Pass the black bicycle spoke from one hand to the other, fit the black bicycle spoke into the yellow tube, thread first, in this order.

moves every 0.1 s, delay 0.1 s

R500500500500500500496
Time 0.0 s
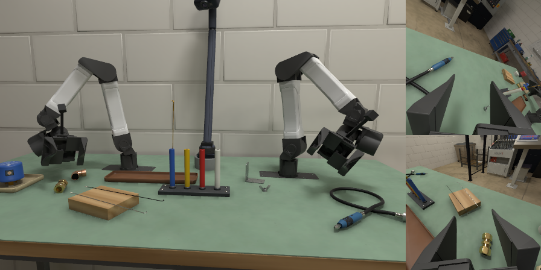C509 R400544452550533420423475442075 L581544426435540435426448542075

R501501500501499501500 L499500500501501499500
R502504499503498502496 L497501499502502498500
R505506498506495504500 L491501499503506496500
R509509497510492506495 L485501498504510495496
R512512495514489509500 L479500497505514492500
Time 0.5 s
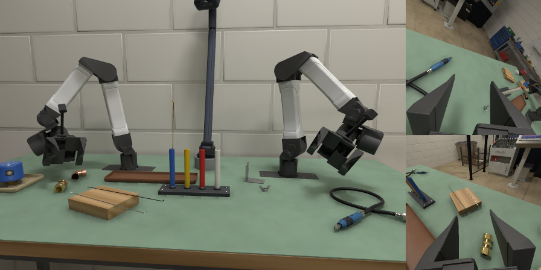C509 R401545451552536423426474438062 L579544425433542439427449545071

R515515494518487510496 L474500496505517489500
R515517493521487513500 L472500494504519486500
R515518492522488514495 L471500493504519485500
R514517493522489517500 L473500491502519483500
R512515493522491519494 L474500489500519482497
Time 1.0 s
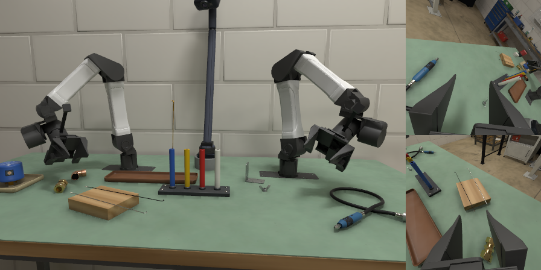C509 R408548447557557441442477422053 L568542422427553457433459563071

R509513493521493521500 L474500489499519481500
R507513491520495523495 L472500490498519481497
R505516490519498524500 L471501490498518481500
R503519489516501526500 L471501489498518482500
R500521488513503527500 L471502488497517482500
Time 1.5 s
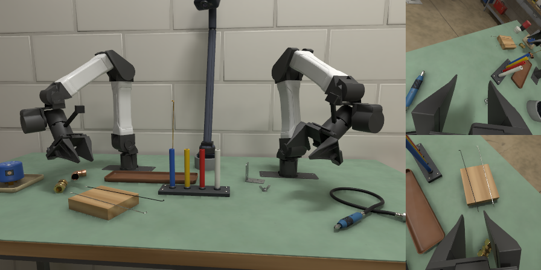C509 R415551444545580460458480412042 L555540419430567474446475580066

R497523486510505526500 L471502488496517482500
R494523486507506523500 L471503489495517482500
R491519487504507519500 L473502489495515483500
R490514491502506514500 L478502491496512486500
R492508495501504508500 L484502495497509490500
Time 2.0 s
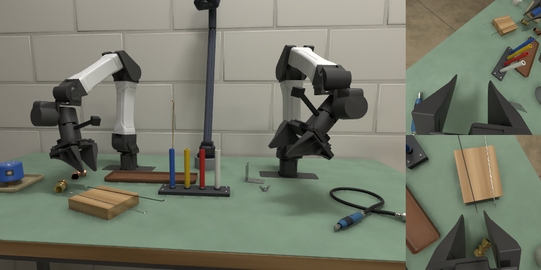C509 R416557440523591467462477410042 L543539415439578485463489592066

R495504498 L491502497499506493500
L496502499
R498501500
hold
R498501499500501501497
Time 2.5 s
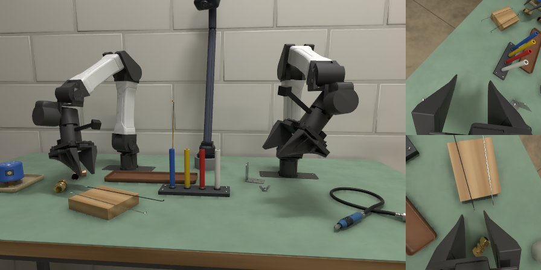C509 R416558440520592467461477411042 L540539414442580487468492594066

R498503498500500502500 L501502501
R497507496499498503500
R498515493498496504500
R500523491498494505500
R502526489497493506500
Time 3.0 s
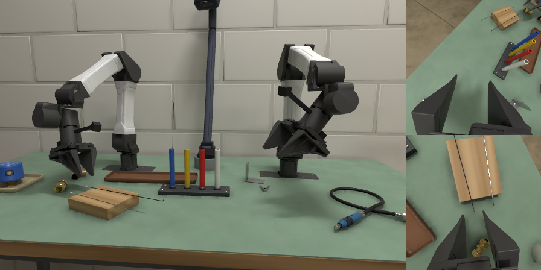C509 R416562439520593468463477410039 L540539414442580487468492594066

R501524488
R500519489497496504500
R500512492498498502500
R500507495
R500504497499500500500
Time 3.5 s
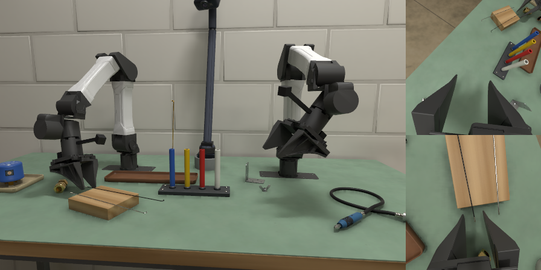C509 R418568437520593468468475408039 L540539414442580487468492594066

hold
R499501499499500500461
hold
R500500499
hold
